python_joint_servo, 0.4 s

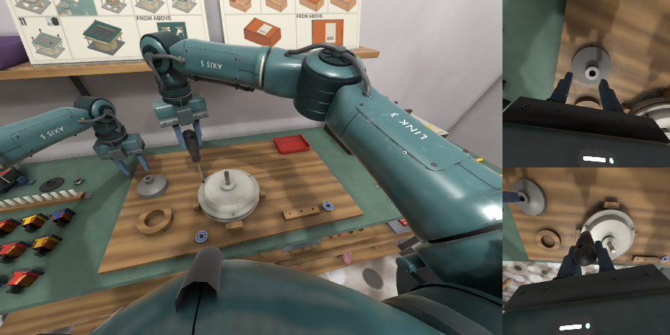R joints 102 -4 -92 57 -78 94 -136, 516 61 243, 0 0 -100, 28 -96 0, 33. L joints 87 37 -91 65 -91 86 -146, 584 273 120, 1 0 -100, 9 -100 0, 50. Torso joints 387. Base. Camera 109 -18 518, 70 -16 -70, -22 -98 0
right.servo_j([1.782, -0.063, -1.613, 0.990, -1.365, 1.638, -2.369])
right.gripper.move(0.033)
left.servo_j([1.517, 0.643, -1.593, 1.141, -1.588, 1.494, -2.554])
left.gripper.move(0.050)
torso.move(0.387)
base.move(0.000, 0.000, 0.000)

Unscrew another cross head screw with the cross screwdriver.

right.servo_j([1.804, -0.063, -1.621, 0.982, -1.342, 1.645, -1.959])
right.gripper.move(0.024)
left.servo_j([1.517, 0.643, -1.593, 1.139, -1.588, 1.494, -2.555])
